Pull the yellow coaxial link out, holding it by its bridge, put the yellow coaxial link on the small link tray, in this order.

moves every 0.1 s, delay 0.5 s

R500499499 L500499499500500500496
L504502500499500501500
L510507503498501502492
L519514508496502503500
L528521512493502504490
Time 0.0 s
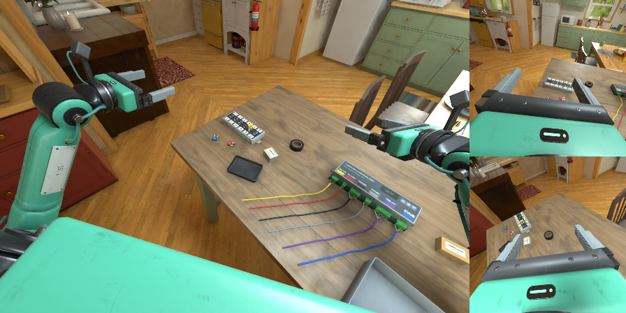C550 R587584347473540588596505528110e637622238 L446567373555520581582508443110e371624283

L534526515491503506500
L537528516491504507491
L538529516491504507500
R500499498 L538529516490503507490
L538529516490503506500
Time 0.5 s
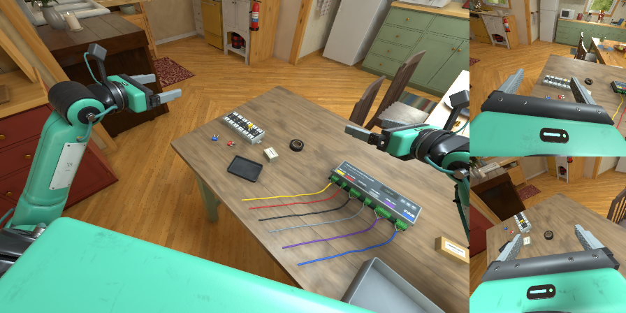C550 R587584347473540588596505528110e637622238 L454573377556527579580508441088e373622289

L539529516490504506490
L539529516491504507500e537504528
L538529516491504507492e539504526
L538530516491503506500
L537530516491503506492
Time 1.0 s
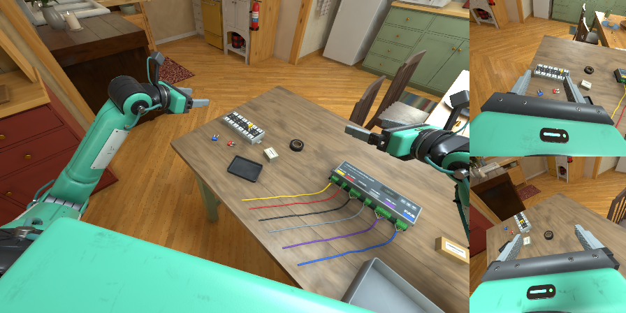C550 R587584347473540588596505528110e637622238 L474590386556548568575506434069e385621306

L536531516491503506500
L534532516492503506496
L531532515494502504500
L527531514495502503500
L520526512497501502500
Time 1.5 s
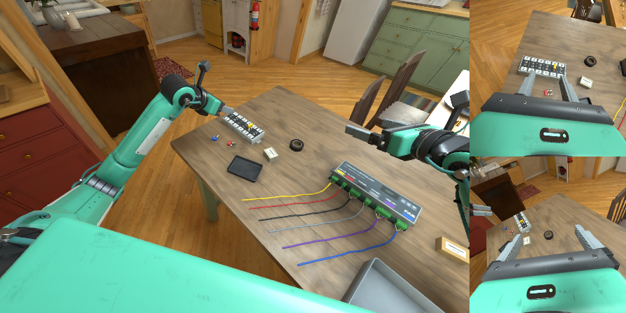C550 R587584347473540588596505528110e637622238 L495606396553565554570503429043e404622320

L512519508498500501500
L505511503
hold
hold
hold
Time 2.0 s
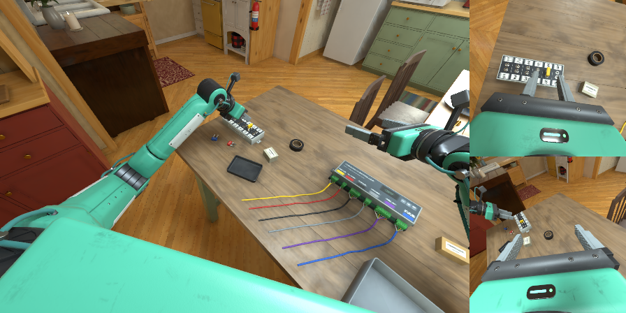C550 R587584347473540588596505528110e637622237 L511623404549575544567500425039e419622326

L499499500
hold
L500500500500500500494
L502506501
L504514502500500500493
L506519504
L508519505
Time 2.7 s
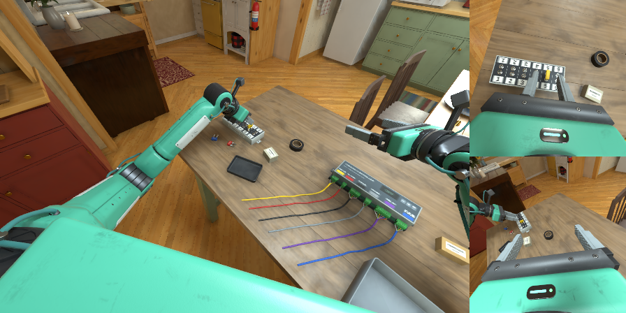C550 R587584347473540588596505528110e637622237 L513627405549576544567500426039e421622326

L507516505
L505510504
L502504502
L500500500501499500497
hold
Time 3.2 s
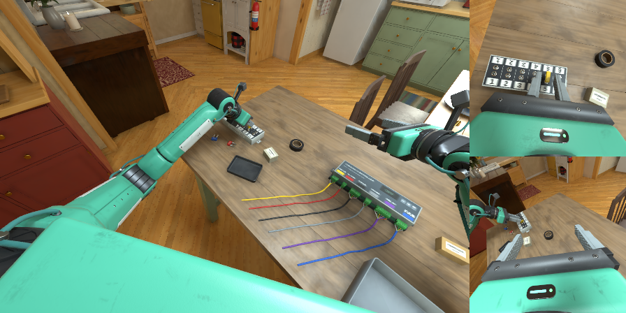C550 R587584347473540588596505528110e637622237 L516634407549576543567500425026e423624325

L499499499500500500477
hold
hold
hold
hold
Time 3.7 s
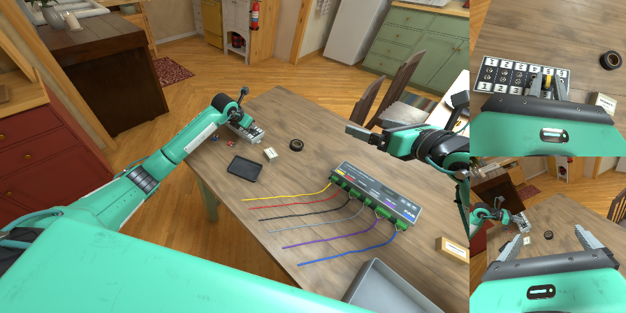C550 R587584347473539588596505528110e637622237 L517637409548575544567500426023e425625325

hold
L499496500
L499493500e504499501
L499489500e504498502
L499485500e502496503
L499478500e502494505
L499474499
L499482499
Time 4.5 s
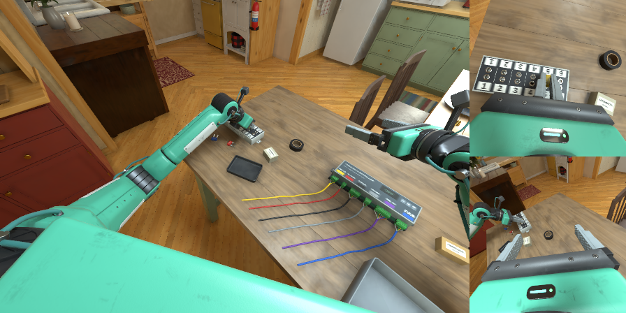C550 R587584347473540588596505528110e637622237 L517637408548576543567500426009e425625325

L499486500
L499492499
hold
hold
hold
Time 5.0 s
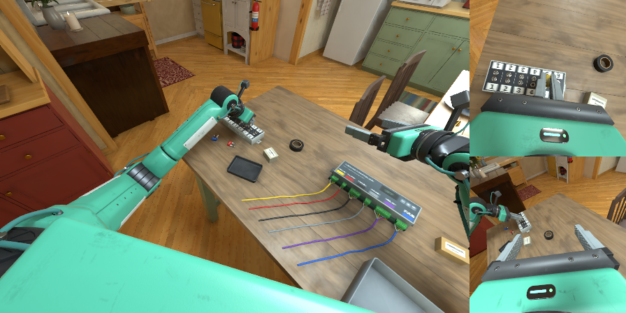C550 R587584347473539588596505528110e637622237 L517629409548576544567500426009e426622327

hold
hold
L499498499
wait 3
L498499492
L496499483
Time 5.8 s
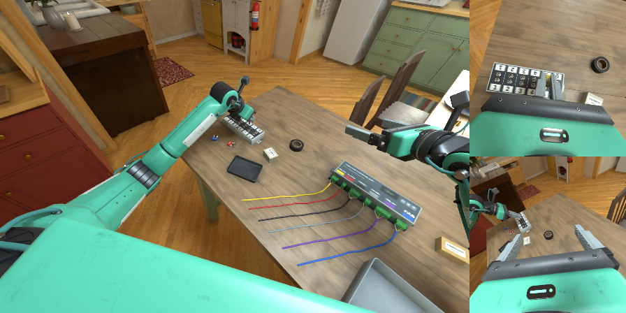C550 R587585347473540588596505528110e637622237 L517627409548576544567500426009e426622328

L495499472
L494499463
L493499457
L493500454e486514483
L493500452e488514482
L493500452
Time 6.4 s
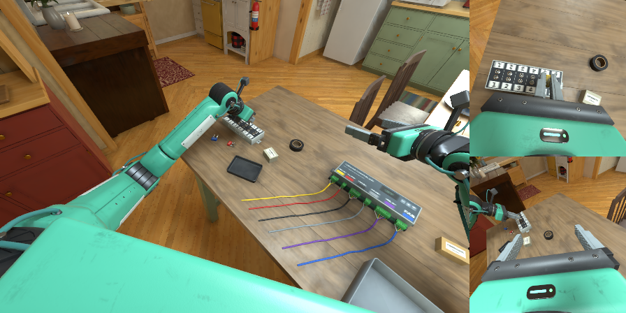C550 R587585347473540588596505528110e637622237 L516627404548576544567500426009e422624325

L493502452
L493505454
L494513461
L496520471499499500500
L497521483
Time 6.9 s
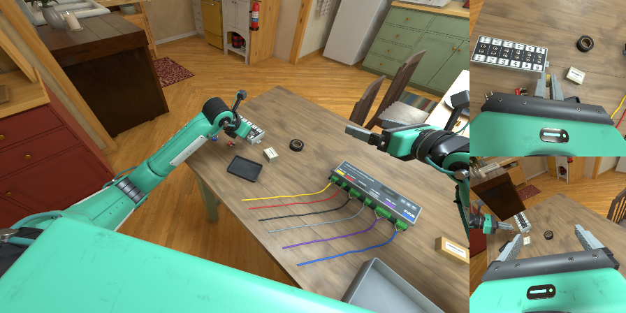C550 R587584347473540588596505528110e637622237 L513627380549575544567500426009e414631316

L499516493500500500500
L499509497
L499502499
hold
hold
